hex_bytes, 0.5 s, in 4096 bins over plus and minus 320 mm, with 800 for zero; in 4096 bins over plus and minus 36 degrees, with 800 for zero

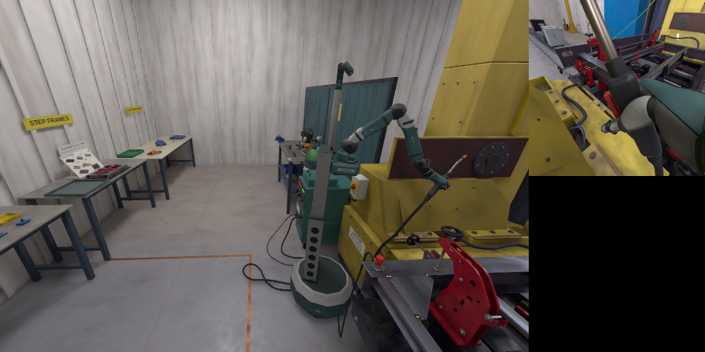R 1155 573 1224, 51 80 30, 46 4 -89, 13, tips 17 26 128, 30 69 125, 5 39 100. Base. Camera 1804, 0 37 93, 100 0 0

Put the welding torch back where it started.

8E08F187F85082F8ADFE08008008007F680B7F4800800800800800800
